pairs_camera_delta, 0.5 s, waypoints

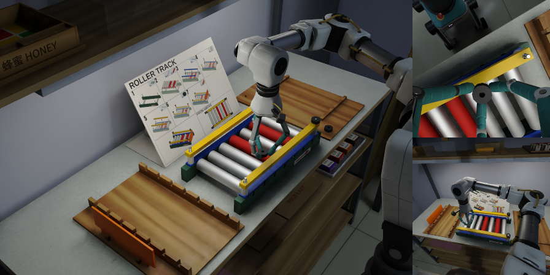R 164 41 1333, 2 79 61, -99 -9 14, 24, tips 0 -18 198, 17 9 199, -15 9 198. Base. Camera 1815, -1 -79 -61

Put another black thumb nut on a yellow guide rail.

position x=-53 y=+52 z=-56 rotation rx=-0.7 ry=-22.4 rz=-16.3 grip=-15 thumb thumb_x=+0 thumb_y=+8 thumb_z=-2 index index_x=-13 index_y=-7 index_z=-5 middle middle_x=+13 middle_y=-5 middle_z=-4 | base forward=+0 left=+0 turn_left=+0.0
